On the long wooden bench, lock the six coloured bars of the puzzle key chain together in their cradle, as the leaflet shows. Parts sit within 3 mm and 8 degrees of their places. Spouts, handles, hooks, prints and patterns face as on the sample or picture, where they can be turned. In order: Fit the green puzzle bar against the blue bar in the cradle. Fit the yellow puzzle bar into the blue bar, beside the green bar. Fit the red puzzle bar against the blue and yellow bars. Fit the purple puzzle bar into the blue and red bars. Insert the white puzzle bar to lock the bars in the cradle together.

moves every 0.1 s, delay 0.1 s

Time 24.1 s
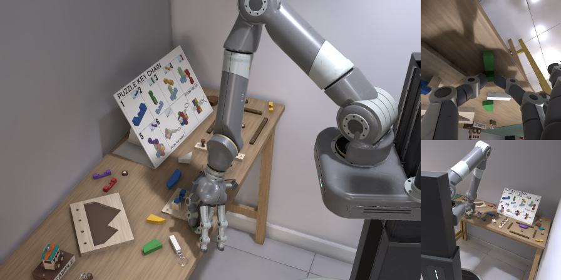C537 R490788524469593479548496413011t500481675i530605671m500515678r470605671e534632567

R500500500t500502500m500496499r500501500
Rt500501500m500499500r500500501
Rt500499500m500501500r500499500
R500501500t500498500m500502500
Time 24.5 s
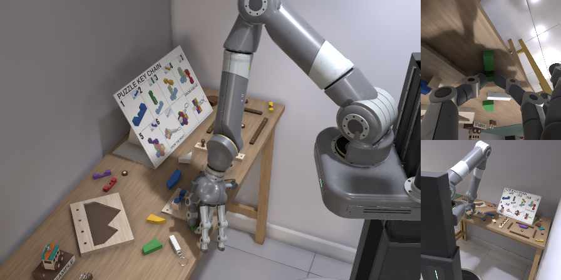C537 R490788524469593479548496413011t500481676i530606670m500516678r470607670e534632566

Rt500496500m500503500r500499500
R500500500t500495500m500504500
R500499500502499497500t500493500i500509494m500505499r500509494
R500499500503499495500t500493500i500513491r500512492
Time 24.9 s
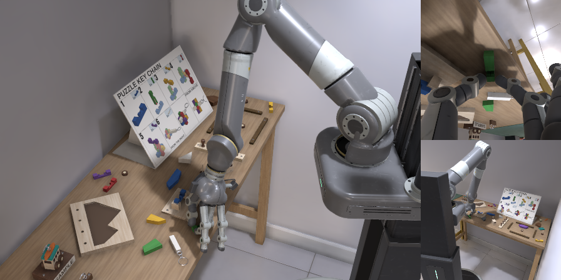C537 R490788524469593479548496413016t500479675i530606670m500519679r470605670e534632566

R499498498505499493500t500496501i500514490m500503500r500513491
R498498499507498491500t500500501i500511492r500509493
R498497498508498490500t500502500i500507494r500507494
R498498498507499490500t500502500r500506496
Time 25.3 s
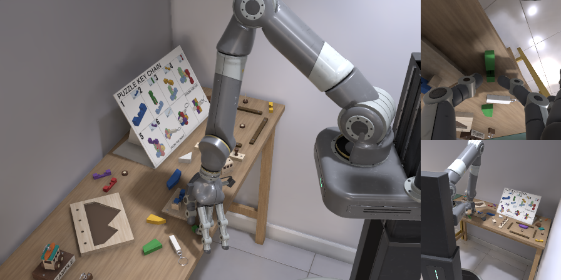C537 R490788524479597485550497414026t500473676i530620661m500522678r470618662e529627550

R498498498507499490500i500502498r500503498
R498498499509498488500r500503498e491500440
R497498498510497487500
R497499498511497486500
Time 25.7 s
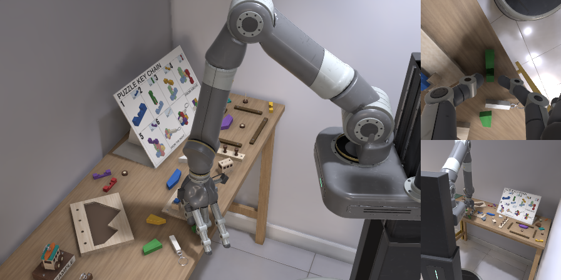C537 R490787524492599493552498414025t500475676i530624657m500523678r470623658e524624526

R498500498511498486500
R498501498511498486500
R498501499511497486500
R498502499511497485500
